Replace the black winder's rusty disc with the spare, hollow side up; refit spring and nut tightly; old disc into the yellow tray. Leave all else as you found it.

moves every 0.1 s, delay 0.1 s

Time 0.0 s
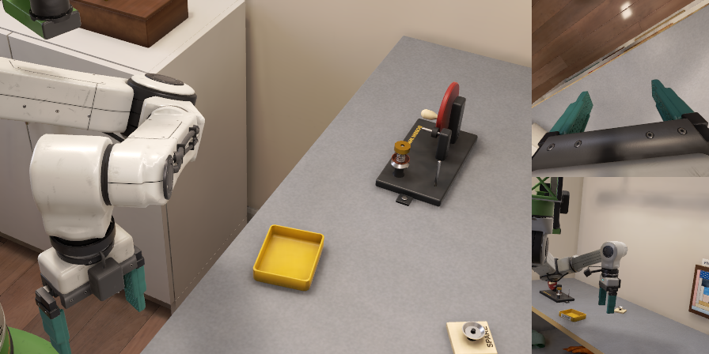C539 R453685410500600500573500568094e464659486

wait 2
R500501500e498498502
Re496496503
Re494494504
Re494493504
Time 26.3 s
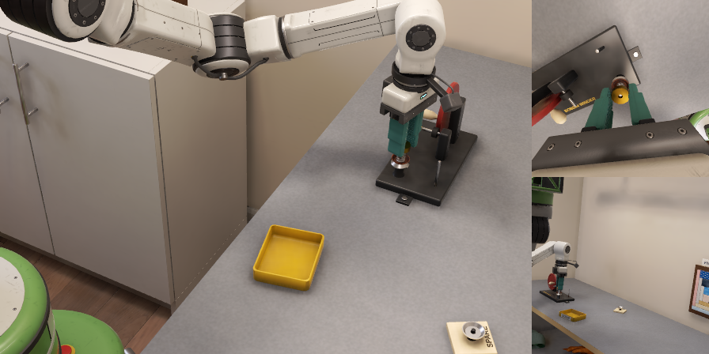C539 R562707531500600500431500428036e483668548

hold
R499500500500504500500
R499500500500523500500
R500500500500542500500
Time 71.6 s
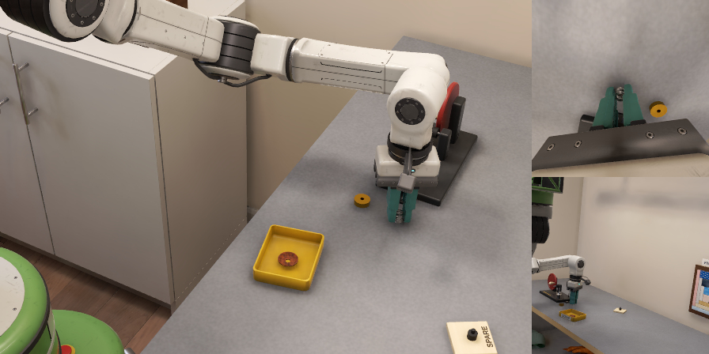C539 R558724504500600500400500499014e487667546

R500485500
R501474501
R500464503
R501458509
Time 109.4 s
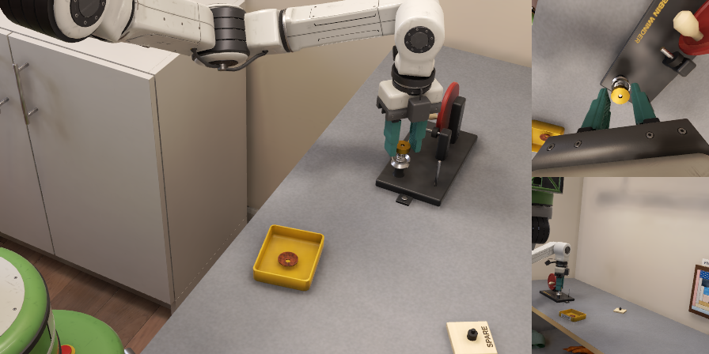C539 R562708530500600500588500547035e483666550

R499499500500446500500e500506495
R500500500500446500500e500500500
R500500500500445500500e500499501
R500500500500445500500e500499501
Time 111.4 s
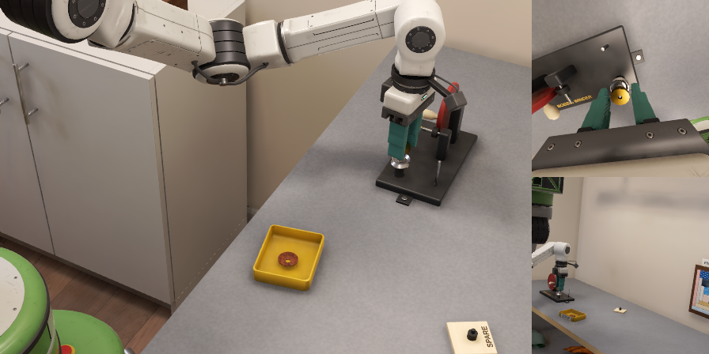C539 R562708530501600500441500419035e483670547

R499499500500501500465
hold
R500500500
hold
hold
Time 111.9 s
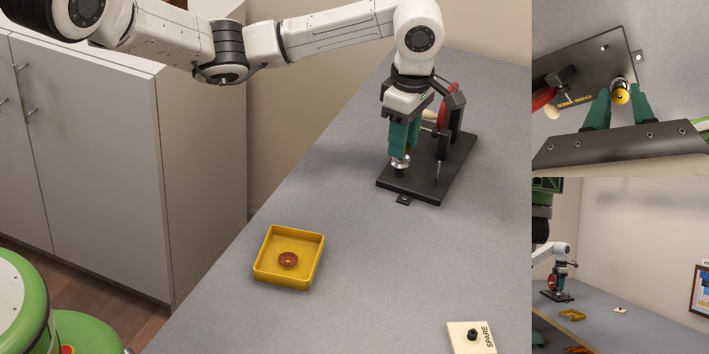C539 R562708530501600500441500419027e482670547

hold
hold
R499500500500513501500
R499500500500534501500
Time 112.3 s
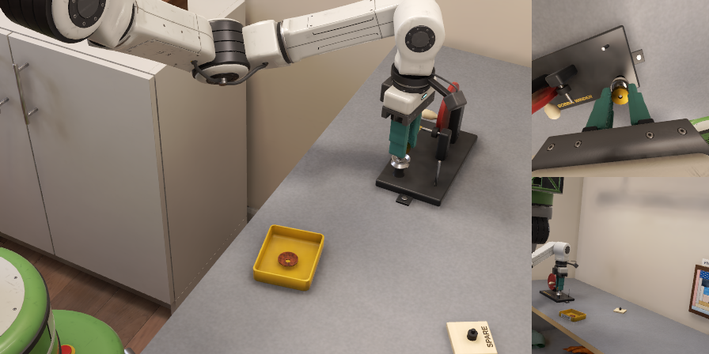C539 R562708530500600500435500424026e483670548

R499500500500547500500
R500500500500551500500
R500500500500551500500
R500500500500551500500
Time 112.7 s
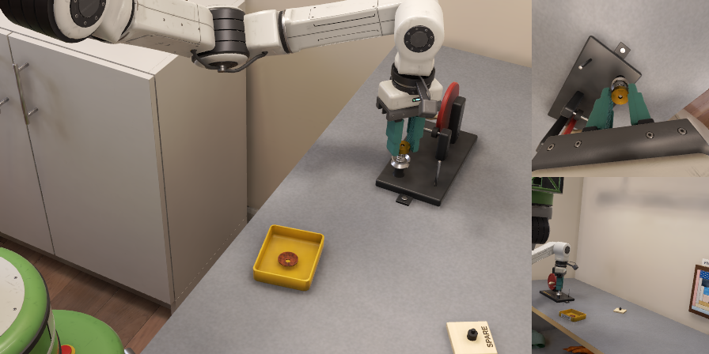C539 R562708530500600500401500486026e483664552

R500500500500551500500
R500500500500552500500
R500500500500552500500
R500500500500551500500
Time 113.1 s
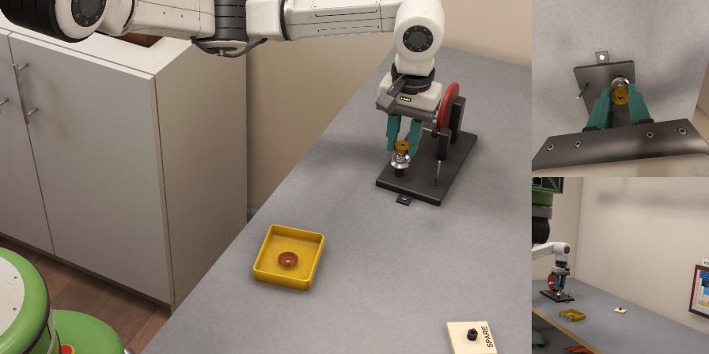C539 R562708530500600500419500558026e483659556

R500500500501551500500e501496502
R500500500500552500500e500501499
R500500500500552500500
R500500500500552500500e500501499
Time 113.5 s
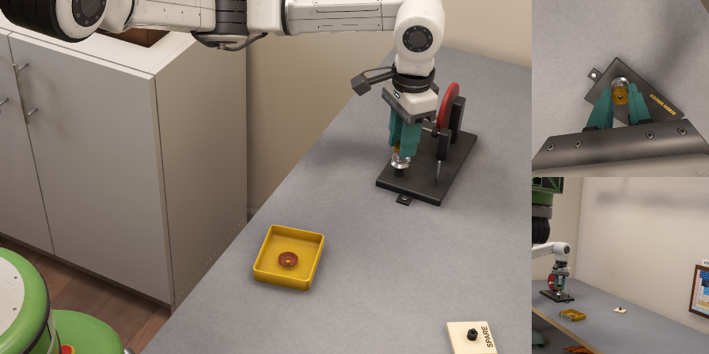C539 R562708530500600500481500598026e483657557

R500499500500551500500
R500499499500551500500e500503498
R500499499500552500500
R500499499500552500500e500502499
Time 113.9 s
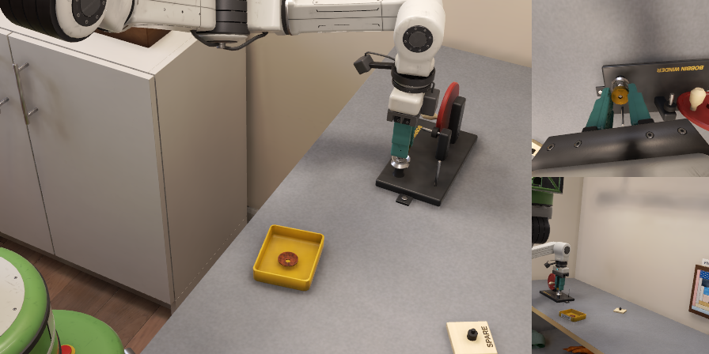C539 R562708531500600500554500584026e483657557

R500499499500551500500e500501499
R500499499500551500500e500501499
R500499499500546500500e500502499
R500499499500536500500
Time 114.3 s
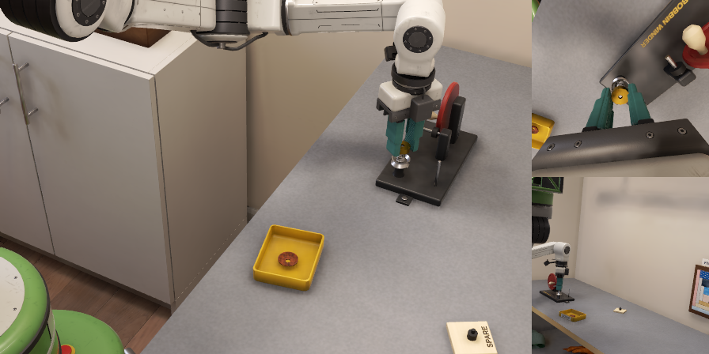C539 R562709531500600500596500527026e483658556

R500499499500527500500
R500499499500521500500
R500499499500518500500e500500500
R500499499500517500500e499506496
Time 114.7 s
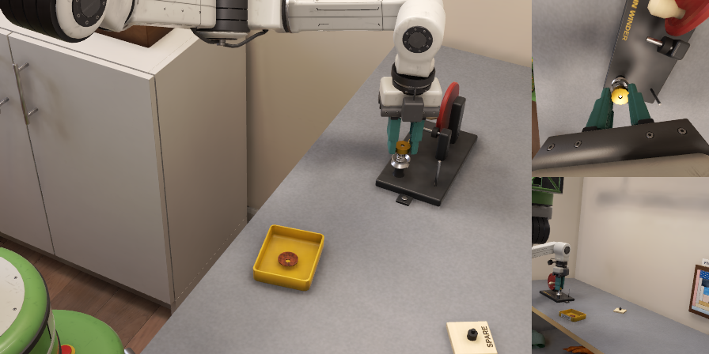C539 R562709531500600501600500493026e483656557

R500499499500518500500
R500499499500518500500
R500499499499518500500
R500499499499518500500e500499501
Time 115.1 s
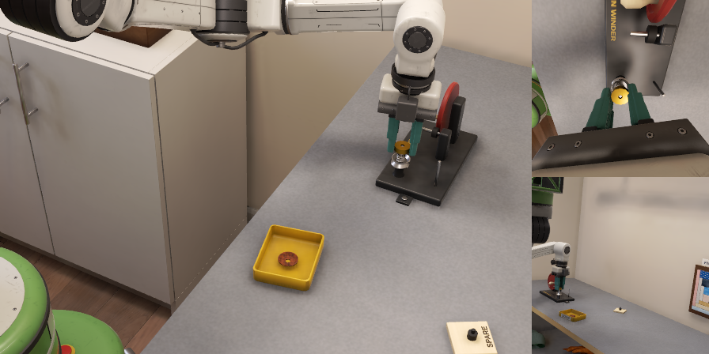C539 R562709531500600500595500468026e483656557

R500499499500515500500
R500499499500511500500e500502499
R500500500500498500500
hold
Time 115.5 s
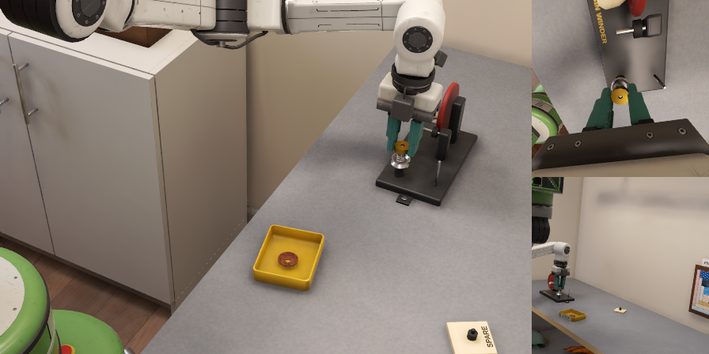C539 R562709531500600500590500457026e483657557

hold
hold
hold
R500500500500499500534
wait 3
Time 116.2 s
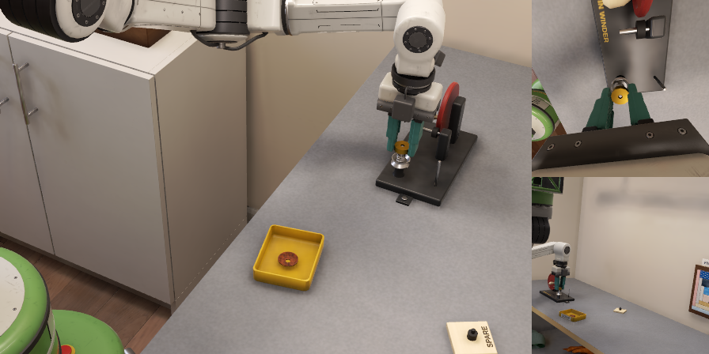C539 R562709531500600500591500460034e483657557

hold
hold
hold
hold
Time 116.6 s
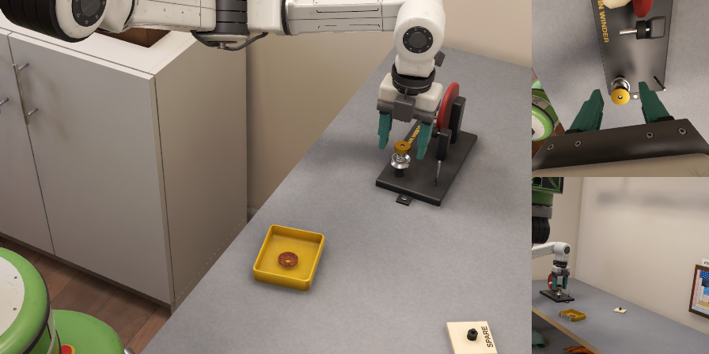C539 R562709531500600500592500460060e483657556

R500497500
R500488500
R499477500
R496466499
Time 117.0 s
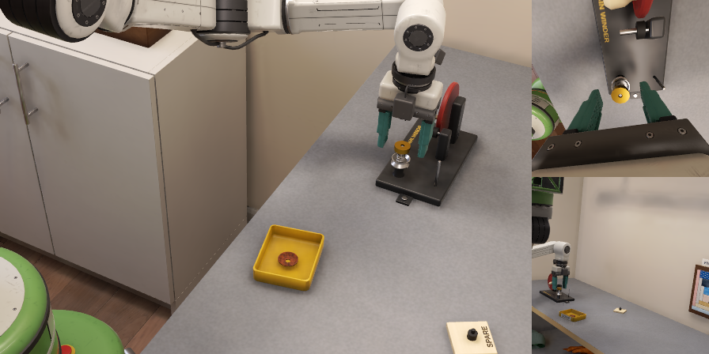C539 R562705531500600500592500460060e484655558

R492458498
R485456495
R480460493
R481471493e495496505
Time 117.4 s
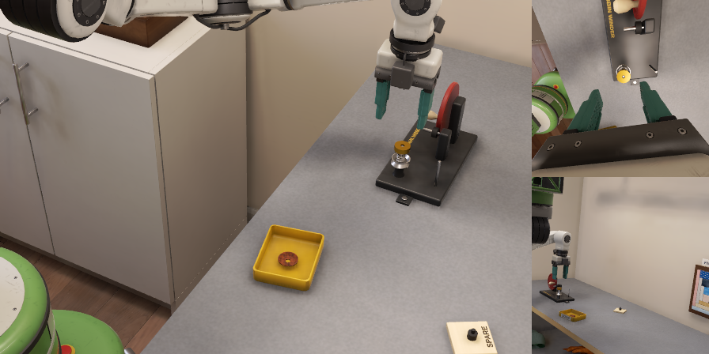C539 R557688529501600501592500460060e483648562

R486481495e496501502
R493491497
hold
R500499500
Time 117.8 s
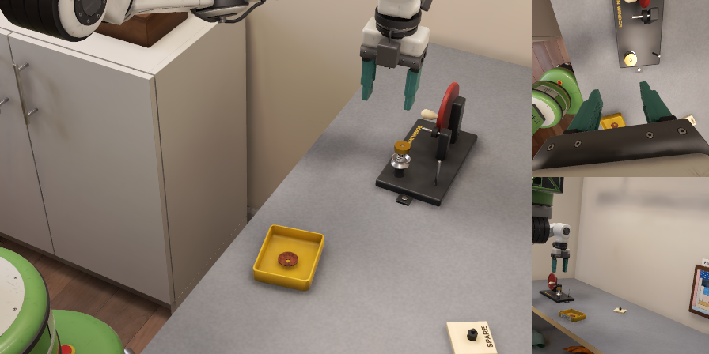C539 R552681528500600500592500460060e482648562

hold
hold
hold
hold
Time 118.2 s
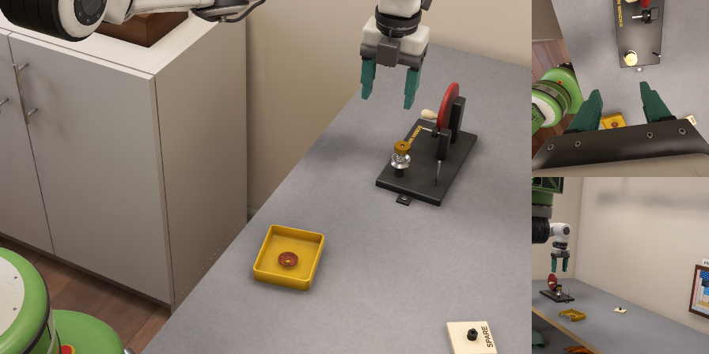C539 R552681528500600500592500460060e482648562

hold
hold
hold
hold
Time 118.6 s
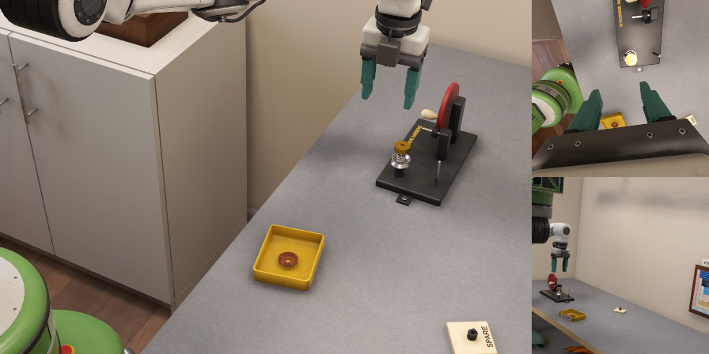C539 R552681528500600500592500460060e482648562

done
